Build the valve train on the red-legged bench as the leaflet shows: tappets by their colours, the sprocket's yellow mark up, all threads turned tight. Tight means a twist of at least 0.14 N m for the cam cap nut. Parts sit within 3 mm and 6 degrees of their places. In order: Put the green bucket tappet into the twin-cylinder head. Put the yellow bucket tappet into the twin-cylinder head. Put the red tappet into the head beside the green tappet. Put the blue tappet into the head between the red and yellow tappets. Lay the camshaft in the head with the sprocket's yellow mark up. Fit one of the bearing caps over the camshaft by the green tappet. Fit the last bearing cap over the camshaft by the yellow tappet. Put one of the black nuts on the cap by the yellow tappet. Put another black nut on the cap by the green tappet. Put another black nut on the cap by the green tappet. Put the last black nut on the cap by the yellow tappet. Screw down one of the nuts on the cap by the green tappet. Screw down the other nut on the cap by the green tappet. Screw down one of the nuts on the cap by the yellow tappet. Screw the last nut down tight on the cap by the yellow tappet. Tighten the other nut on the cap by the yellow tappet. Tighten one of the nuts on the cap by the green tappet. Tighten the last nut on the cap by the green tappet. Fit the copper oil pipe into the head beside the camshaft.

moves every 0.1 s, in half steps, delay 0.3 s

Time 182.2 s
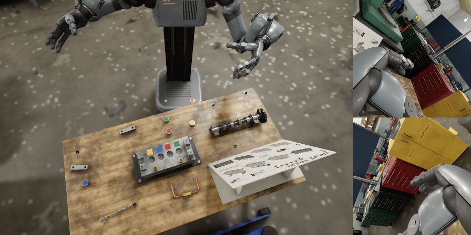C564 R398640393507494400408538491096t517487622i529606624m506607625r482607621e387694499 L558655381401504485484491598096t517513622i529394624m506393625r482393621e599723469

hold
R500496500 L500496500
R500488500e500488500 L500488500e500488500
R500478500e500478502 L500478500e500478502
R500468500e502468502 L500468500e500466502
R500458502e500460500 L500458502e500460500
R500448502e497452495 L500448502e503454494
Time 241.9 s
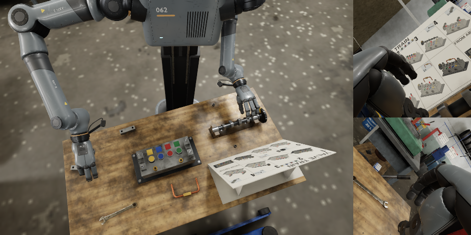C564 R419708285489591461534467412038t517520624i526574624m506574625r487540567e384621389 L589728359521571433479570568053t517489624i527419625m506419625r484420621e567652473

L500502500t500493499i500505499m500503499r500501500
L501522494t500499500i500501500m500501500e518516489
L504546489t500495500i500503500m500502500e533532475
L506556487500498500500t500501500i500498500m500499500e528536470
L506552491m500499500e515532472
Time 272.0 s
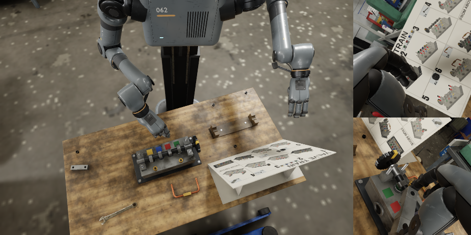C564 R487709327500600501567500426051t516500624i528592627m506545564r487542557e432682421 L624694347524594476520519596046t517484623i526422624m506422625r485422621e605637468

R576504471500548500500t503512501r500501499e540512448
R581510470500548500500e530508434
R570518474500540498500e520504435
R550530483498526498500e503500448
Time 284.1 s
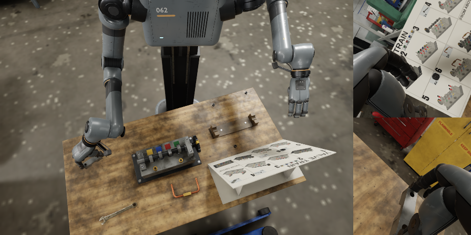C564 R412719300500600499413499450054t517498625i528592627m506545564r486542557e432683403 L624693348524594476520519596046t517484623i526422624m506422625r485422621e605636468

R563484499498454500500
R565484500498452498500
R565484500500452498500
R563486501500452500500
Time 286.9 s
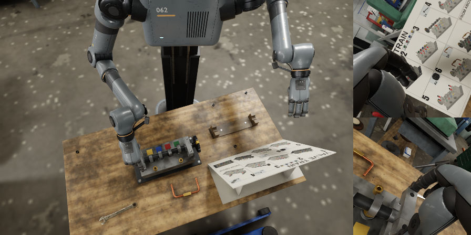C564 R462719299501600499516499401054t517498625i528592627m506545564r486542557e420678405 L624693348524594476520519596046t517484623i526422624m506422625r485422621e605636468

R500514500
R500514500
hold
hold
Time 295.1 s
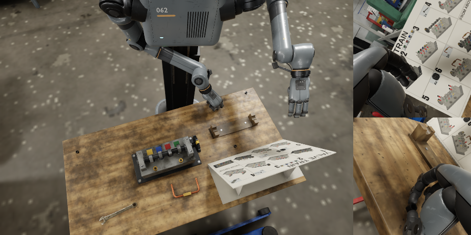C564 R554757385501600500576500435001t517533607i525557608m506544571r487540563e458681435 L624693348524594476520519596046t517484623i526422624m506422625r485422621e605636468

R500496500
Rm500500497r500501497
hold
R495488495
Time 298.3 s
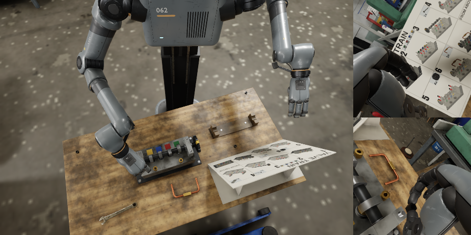C564 R465718291501600500570499428001t517533607i525557609m506545563r487542557e414672389 L624693348524594476520519596046t517484623i526422624m506422625r485422621e605636468

R497508504
hold
hold
hold
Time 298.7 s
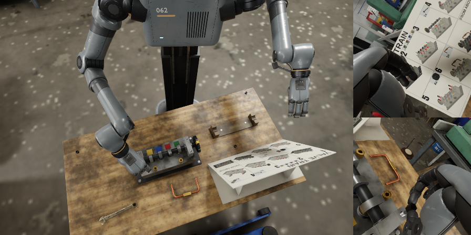C564 R465719292503600500569498428001t517533607i525557609m506545563r487542557e414672390 L624693348524594476520519596046t517484623i526422624m506422625r485422621e605636468

R500504500498500500500
R500508500
R500510500
R500508500
R500508500
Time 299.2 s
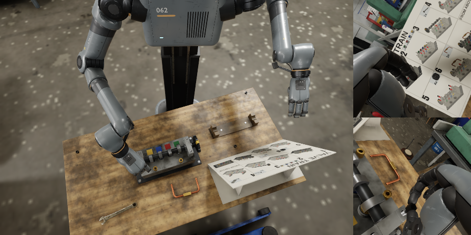C564 R465720292503600500569498428001t517533607i525557609m506545563r487542557e414672391 L624694348524594476520519596046t517484623i526422624m506422625r485422621e605636468

R500510500i499493496r500501500
R500508500
R500504500
R500504500
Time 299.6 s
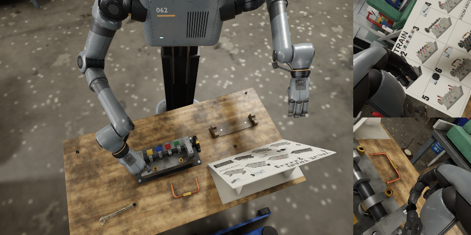C564 R465722292503600499569498428001t517533607i525557609m506545563r487542557e414673391 L624693348524594476520519596046t517484623i526422624m506422625r485422621e605636468

R500504502
hold
hold
Lt500501501i500498501m500501500
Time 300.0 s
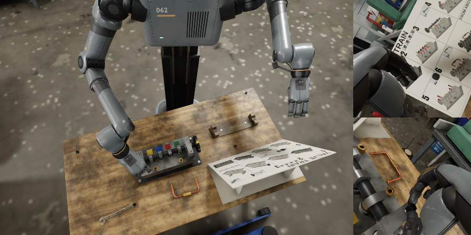C564 R465723292503600499569497428001t517532608i525556609m506545563r486543557e415673391 L624693348524594476520519596046t517484623i526422624m506422625r485422621e605636468

Lt500507501i501492502m500511495r500506498
Lt500517501i502483501m500525480r502522488
Lt500523499i502478499m500532461r502534468
Lt500522497i502481497m500521462r502530454
Lm500510474r501516462
Lm500502487r500505480
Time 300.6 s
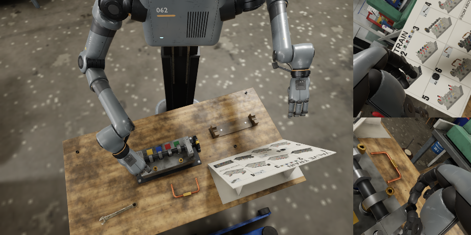C564 R465723292503600499569497428001t517532608i525556609m506545563r486543557e415673391 L624694348524594476520519596053t517495625i527410626m506441612r486437614e605636468

Lr500501493
Lm500500496r500500495
Lr500499496
hold
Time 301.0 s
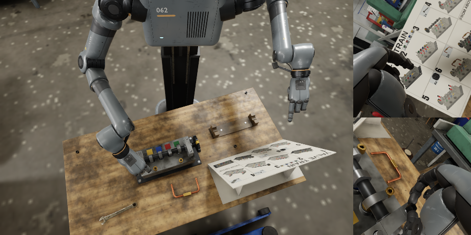C564 R465723292503600499569497428001t517532608i525556609m506545563r486543557e415673391 L624694348524594476520519596070t516513622i529395623m506456578r487461571e605636468

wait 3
Rt501505498i499495497
Rt501502499i500498499
Rt500499500i500501500
Ri500501500
R500502500t500498500i500502500
Rt500497500i500502500
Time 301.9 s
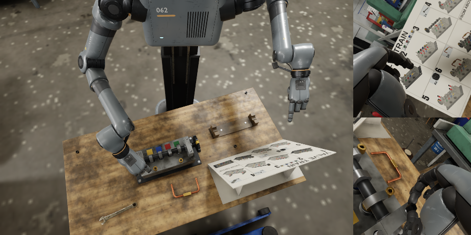C564 R465723292503600499569497428002t517532607i525557609m506545563r486543557e415673391 L624693348524594476520519596071t516513622i529395623m506456575r487460567e605636468

Rt500495500i500505500m500500501
Ri500507500m500499505r500498504
Rt500498500m500498507r500497507
Rm500499508
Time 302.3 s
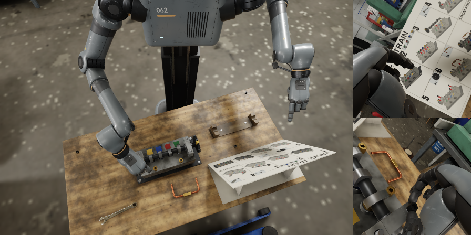C564 R465723292503600499569498428007t517529607i525560609m506545563r486543557e415673391 L624693348524594476520519596071t516513622i529395623m506456575r487460567e605636468

Rm500500506r500499506
Rm500501504
Rm500501503
Rr500500501
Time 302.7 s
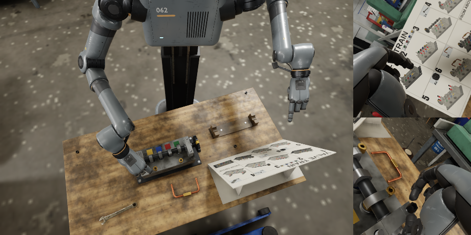C564 R465723292503600499569498428011t517527607i526566609m506543572r487540564e415673391 L624693348524594476520519596071t516513622i529395623m506456575r487460567e605636468

Rm500500501
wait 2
R500484500
R498462500
R476446498494502501500
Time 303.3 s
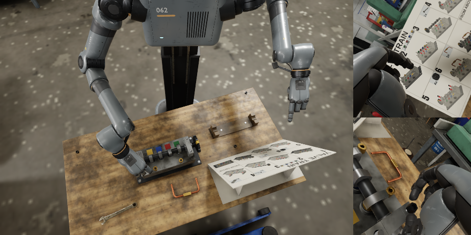C564 R465723292503600499569498428011t517527607i526566609m506544575r487540566e415673391 L624693348524594476520519596071t516513622i529395623m506456575r487460567e605636468

R448442495489504502500
R422452492483504505500
R402466490476506508500e470484543
R392478489472508509500
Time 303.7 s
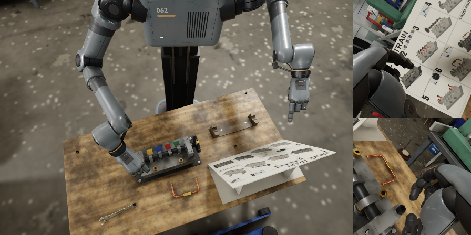C564 R462715291502600496569496428011t517527607i526566609m506544575r487540566e412671392 L624694348524594476520519596071t516513622i529395623m506456575r487460567e605636468

R388486488470508511500
R397492487472506511500
R403498488474506509500
R421504490481506507500
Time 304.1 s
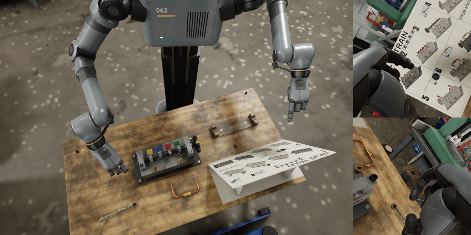C564 R441708289496598479566486426011t517527607i526566609m506544575r487540566e406668400 L624693348524594476520519596071t516513622i529395623m506456575r487460567e605636468

R440508493487504504500
R466506496493502503500
hold
hold
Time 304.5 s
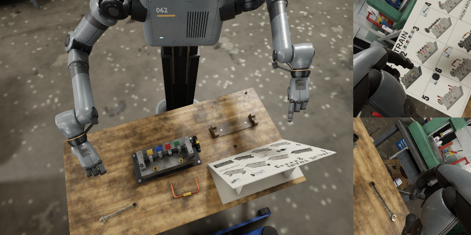C564 R422707286489592463564478426011t517527607i526566609m506544575r487540566e401664408 L624693348524594476520519596071t516513622i529395623m506456575r487460567e605636468

hold
hold
hold
L498500500
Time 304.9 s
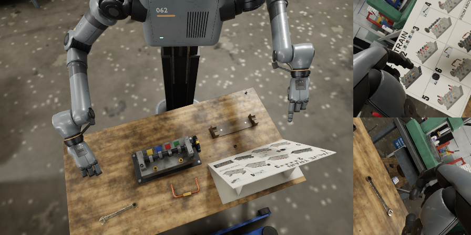C564 R419708285488591461564477427011t517527607i526566609m506544575r487540566e401663409 L624694348524594476520519596071t516513622i529395623m506456575r487460567e605636468

L491502496500504502500
L474508489499510506500
L454514484497516508500
L435520480496522511500e532482481
L416524481497528516500
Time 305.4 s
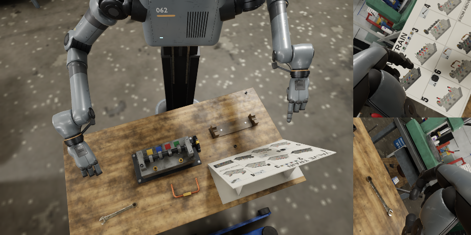C564 R419708286488591461564477427011t517527607i526566609m506544575r487540566e401663409 L621694347521594475523520595071t516513622i529395623m506456575r487460567e606636467

L401530488496532520500
L389532498496534522500
L384536513499534526500
L383538530501532527500
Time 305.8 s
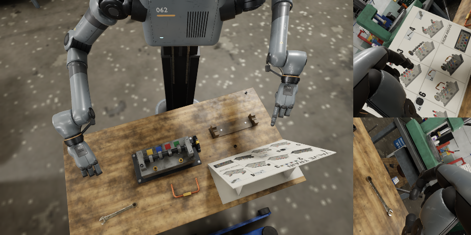C564 R419708285488591461564477427011t517527607i526566609m506544575r487540566e401663409 L607698343509595471536525590071t516513622i529395623m506456575r487460567e612633464

L392540547505528527500
L405540564507524528500
L427542578512518525500e555434412
L449542590515510519500e544434413
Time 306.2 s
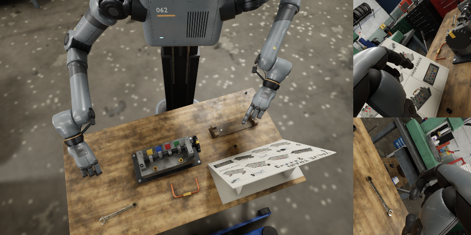C564 R419708285488591461564477427011t517527607i526566609m506544575r487540566e401663409 L579707349482594472552534579071t516513622i529395623m506456575r487460567e625623452

Re504504501 L472538597518500515500e535438407
L498534599520490512500e528436401
L527532598524482504500e517444408
L552524593521478494500e507448418
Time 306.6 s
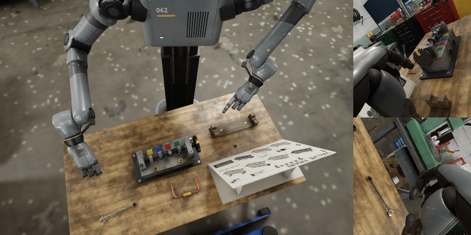C564 R419708285488591461564477427011t517527607i526566609m506544575r487540566e401663409 L567714365467593481553535578071t516513622i529395623m506456575r487460567e632613439

L573518589519476485500e499452425
R500500500 L587512583518478479500
L592504574515480474500
L592494562511482472500e488468445
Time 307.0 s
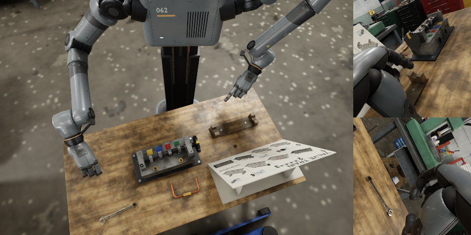C564 R419708285488591461564477427011t517527607i526566609m506544575r487540566e401664409 L575720386469595491541522589071t516513622i529395623m506456575r487460567e636601420

L585490548509486473500e489472459
L571488535507490475500
L550488525504494480500
L530492516502496488500
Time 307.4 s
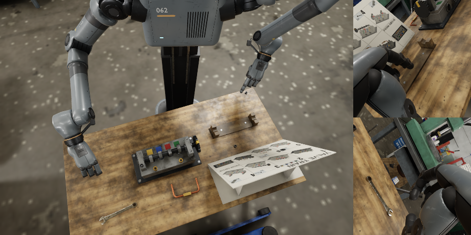C564 R419708285488591461564477427011t517527607i526566609m506544575r487540566e401664409 L597720402490600498529505596071t516513622i529395623m506456575r487460567e634591404

hold
hold
hold
hold
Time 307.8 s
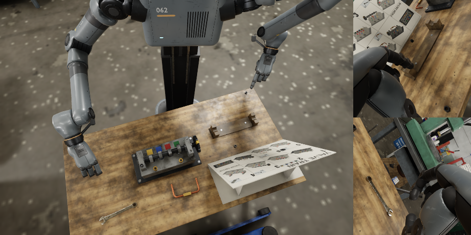C564 R419708285488591461564477427011t517527607i526566609m506544575r487540566e401664409 L605718406500600500526500597071t516513622i529395623m506456575r487460567e633589400

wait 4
L502528502500494500500t500488502i499511502
L501556506500490500500t500483500i498516500
L499568508500488500500t500483497i498516498
L499568508500488500500t500487491i499512492e513558574
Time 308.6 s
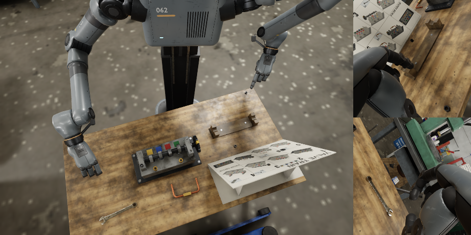C564 R419708285488591461564477427011t517527607i526566609m506544575r487540566e401664409 L605719406500600500526500597070t516513622i529395623m506456575r487460567e634590403

L499568508500488500500t500487485i499512485
L497566504500490502500t500489488i499511487
L499566506502488500500t500489493i499510492
L499560506502488500500t500490498i499510498
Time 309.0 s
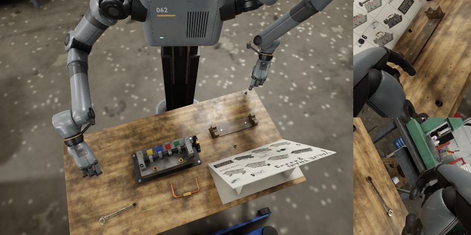C564 R419707286488591461564477427011t517527607i526566609m506544575r487540566e401664409 L605734408500600500517500599039t517492617i527416620m506456575r487460567e637603420

L499538506t501495500i500505500
Li500505500
Li500503500
Lt500499500
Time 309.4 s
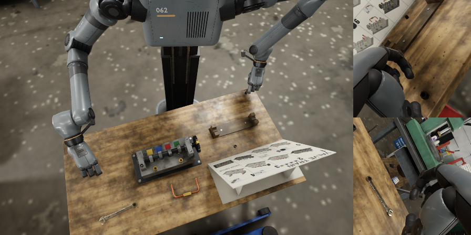C564 R419708285488591461564477427011t517527607i526566609m506544575r487540566e401664409 L604747409499600500509500600019t517478608i526430609m506456575r487460567e635615429

Lt500497499
Lt500499499i500502499
Lt500499499i500503499m500500497r500500498
L502498500t500501500i500501500m500500499r500500501
